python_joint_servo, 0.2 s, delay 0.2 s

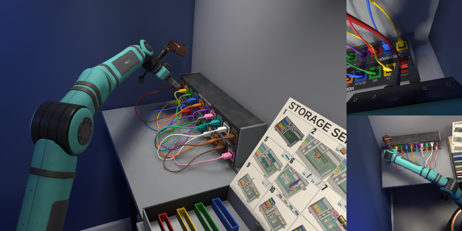R joints -2 32 60 -40 64 65, 1061 -97 135, 43 -56 -71, 80 60 0, 19. Camera -97 -401 641, 85 23 -48, 27 -96 2
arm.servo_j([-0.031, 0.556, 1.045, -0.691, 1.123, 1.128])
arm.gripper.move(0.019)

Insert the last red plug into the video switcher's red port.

arm.servo_j([-0.022, 0.572, 1.021, -0.688, 1.122, 1.116])
arm.gripper.move(0.000)
